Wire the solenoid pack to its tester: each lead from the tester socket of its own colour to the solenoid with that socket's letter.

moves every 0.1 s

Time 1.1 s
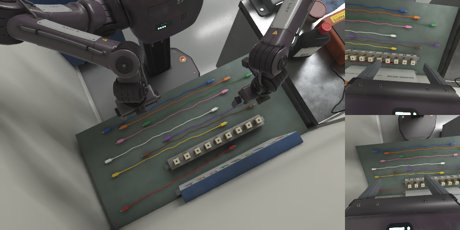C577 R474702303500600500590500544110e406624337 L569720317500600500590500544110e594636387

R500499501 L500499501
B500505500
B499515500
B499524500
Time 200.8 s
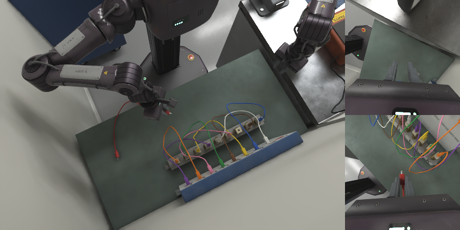C577 R495735309531595493482498402012e400680328 L611744356500600500572500430026e631660426

R538522524502487512500e557487449
R537523525502487511500e560482457
R538524524501488508500e560482467
R539524524501492503500e554483477
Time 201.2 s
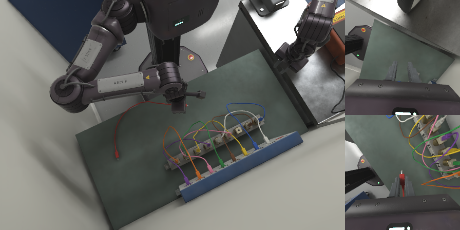C577 R513746319517599500500500400012e426673309 L611744357500600500572500430026e631660426

R539525523501495499500e546487484
R539525522501496495500e539499489
R539526522501498492500e533512492
R540526522501499491500
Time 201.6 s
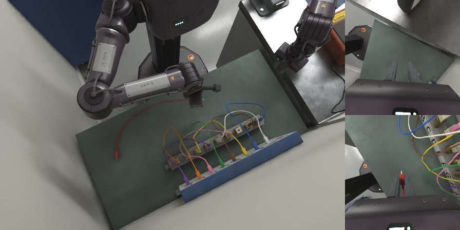C577 R528756327522598501504500400012e445672303 L611744357500600500572500430026e631660426

R541526521501499491500
R541526521501499491500
R541525522501499491500
R540525522501499492500
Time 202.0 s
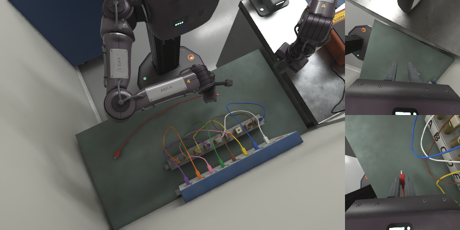C577 R546768336533594503506500400012e459682302 L611744357500600500572500430026e631660426

R538525520500499492500
R532524517500499493500
R525522514501500495500
R517520510501500497500
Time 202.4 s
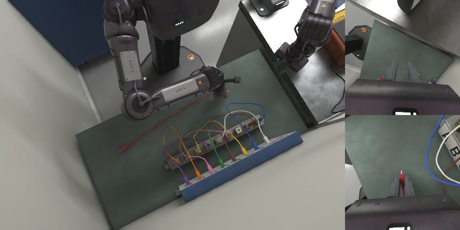C577 R562780344541591504508500400012e471692304 L611744357500600500572500430026e631660426

R511518507
R507513505
R504507503
R501503501
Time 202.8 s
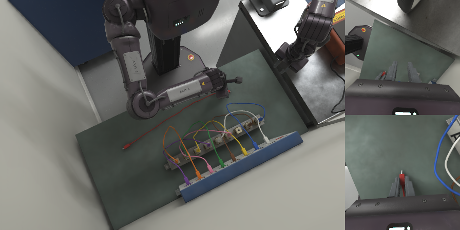C577 R565785345542591504508500400012e475696306 L611744357500600500572500430026e631660426

hold
hold
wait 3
R498499500
hold
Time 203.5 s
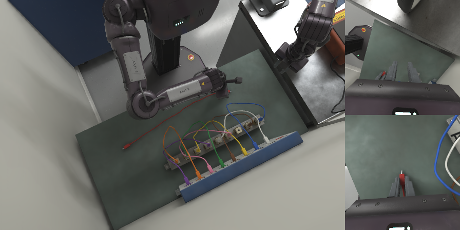C577 R565786345542591504508500400012e475696306 L611744357500600500572500430026e631660426

hold
hold
R499499500500500500514
hold
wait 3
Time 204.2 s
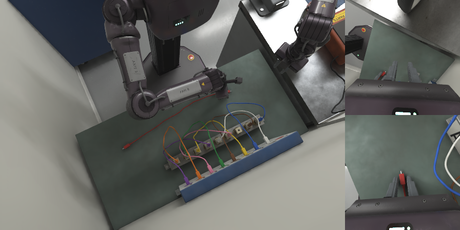C577 R565785345542591504508501400026e475696306 L611744357500600500572500430026e631660426

hold
R498498500 L496500500
R496494500 L492501499501502499500
R492486500 L486503498501504497500
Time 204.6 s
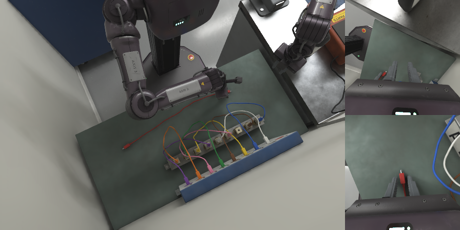C577 R564784345542591504508501400026e474696306 L609744356501600501570500429026e631660424

R487477499500501499500e491485496 L479506496501506496500
R483471497500504499500 L473508495502508496500
R480469495500508500500 L470508495502509495500e490484465
R479471493500512500500 L469509495502508495500e486481462
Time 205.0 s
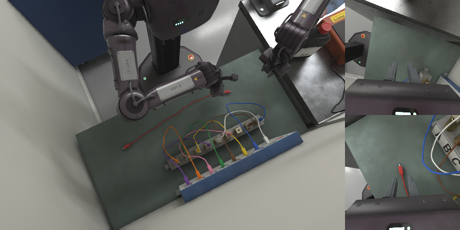C577 R557771343543590500499500400026e468689303 L598748354508600503561497421026e629655413

R479475491500516500500 L470508495502508495500e485487461
R477480490500518501500 L470509495502509496500e484494461
R477484488500518501500 L471509494502509496500
R475490486500518500500 L471509494503509495500
